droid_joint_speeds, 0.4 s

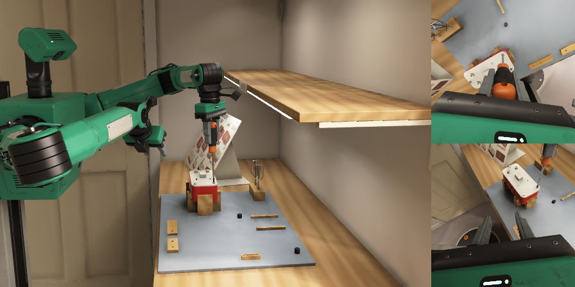R joints 106 64 -92 138 -76 43 1, 420 -96 252, 20 74 -64, 96 -27 -1, 46. L joints 109 19 -91 88 -74 95 -145, 590 24 264, 3 0 -100, -57 -82 -2, 32. Torso joints 608. Base. Camera 595 -1499 577, 0 98 -21, 100 -1 -1

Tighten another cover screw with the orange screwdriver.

[0.00, 0.00, 0.00, 0.00, 0.00, 0.00, 0.00, 0.58, 0.09, -0.02, -0.10, -0.03, 0.09, -0.05, 1.41, 0.79, -0.001, 0.000, 0.000, 0.000]
